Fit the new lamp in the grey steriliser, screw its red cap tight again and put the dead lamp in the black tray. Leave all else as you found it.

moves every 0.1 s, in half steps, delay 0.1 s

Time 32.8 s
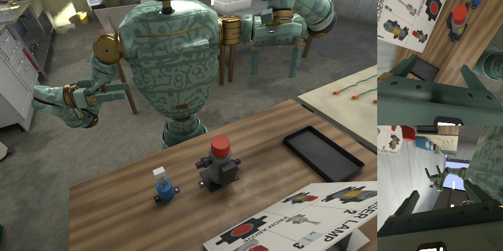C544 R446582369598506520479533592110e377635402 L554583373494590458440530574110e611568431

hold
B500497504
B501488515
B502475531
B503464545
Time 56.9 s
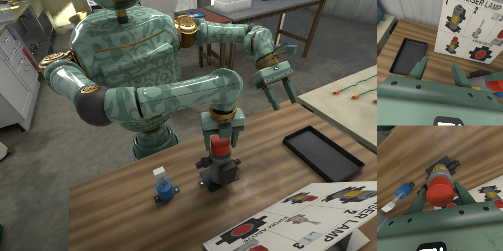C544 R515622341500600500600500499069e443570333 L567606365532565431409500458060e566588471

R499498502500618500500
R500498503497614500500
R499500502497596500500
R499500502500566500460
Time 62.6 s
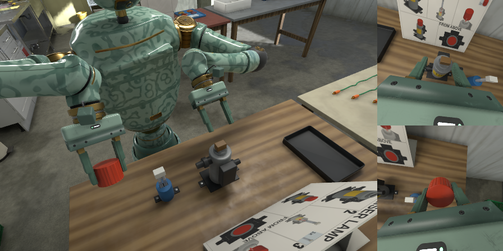C544 R445596302518582445426475438054e368542323 L514611350532565431409500458060e557594425

R397478454475502495500 L481500497
R415480461480502496500
R438486471484502497500e436564529 L502500501
R459492480489502498500e460550519
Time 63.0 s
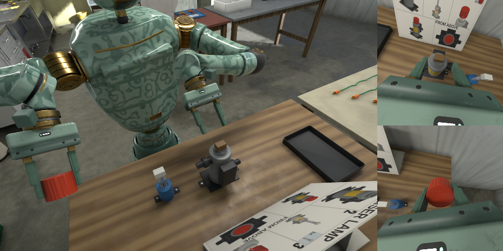C544 R425592293522571433425469442054e343555331 L511611350532565431409500458060e554594420

R479496490
hold
hold
hold
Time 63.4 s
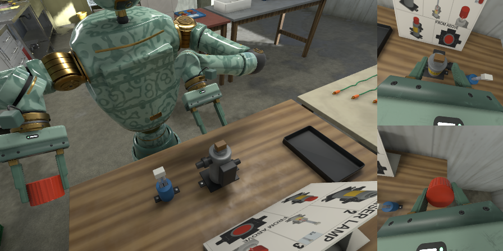C544 R421591291521568430424467444054e338561334 L511611350532565431409500458060e554594420

L501506496
L505516491
L510528482
L514538475
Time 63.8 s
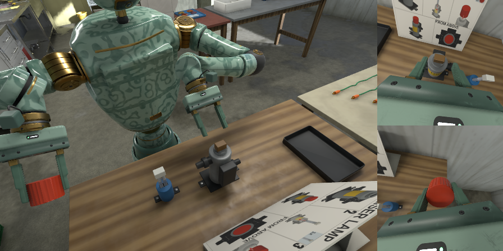C544 R421591291521568430424467444054e338561333 L511613348532565431409500458060e554595421

L515538471
L514534472498502499500
L510524479
R499498502 L508514488
